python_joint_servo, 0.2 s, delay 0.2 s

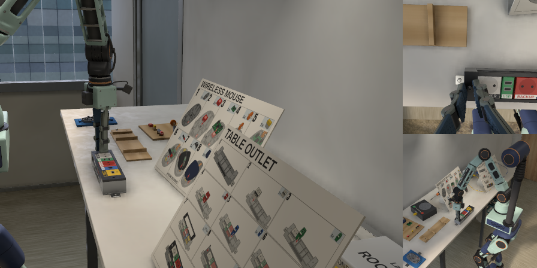R joints 7 33 43 128 -42 34 -128, 351 188 63, 0 0 -100, 27 -96 0, 15. Torso joints 376. Base. Camera 142 -1212 502, 34 90 -27, 94 -34 3
arm.servo_j([0.124, 0.577, 0.754, 2.235, -0.733, 0.592, -2.234])
arm.gripper.move(0.015)
torso.move(0.376)
base.move(0.000, 0.000, 0.000)

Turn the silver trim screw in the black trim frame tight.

arm.servo_j([0.116, 0.573, 0.744, 2.235, -0.721, 0.588, -2.198])
arm.gripper.move(0.000)
